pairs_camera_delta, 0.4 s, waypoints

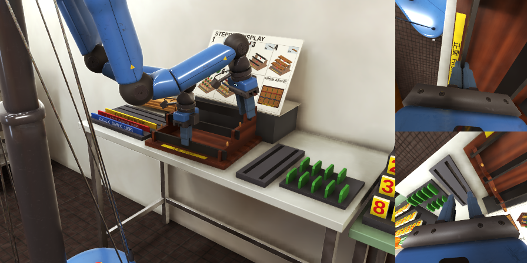R 160 -64 1243, 21 85 49, -51 -33 79, 30. L -41 36 1412, 0 92 39, 57 -32 76, 7. Base. Camera 636, 0 -92 -39

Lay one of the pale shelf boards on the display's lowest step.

R: position x=+0 y=+0 z=+0 | L: position x=+0 y=+1 z=+0 rotation rx=+0.0 ry=-0.1 rz=+0.0 grip=+19 | base forward=+0 left=+0 turn_left=+0.0
